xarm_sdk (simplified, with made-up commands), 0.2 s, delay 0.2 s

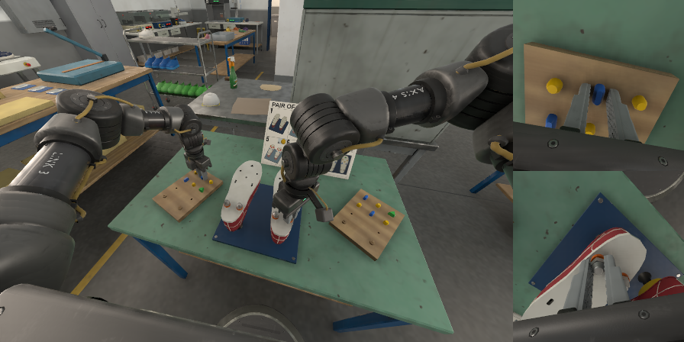R 390 -39 171, 0 0 -100, -75 66 0, 15. L 616 339 31, 0 0 -100, -44 -90 0, 21. Base. Camera 130 13 594, 70 12 -71, 16 -99 0
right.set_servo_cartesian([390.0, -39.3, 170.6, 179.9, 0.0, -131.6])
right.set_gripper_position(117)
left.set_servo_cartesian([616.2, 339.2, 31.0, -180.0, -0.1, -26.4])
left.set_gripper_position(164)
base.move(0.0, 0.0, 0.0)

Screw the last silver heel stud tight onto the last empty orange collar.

right.set_servo_cartesian([390.2, -38.3, 170.5, 179.9, -0.1, -131.1])
right.set_gripper_position(233)
left.set_servo_cartesian([616.3, 339.5, 30.8, -180.0, -0.1, -26.4])
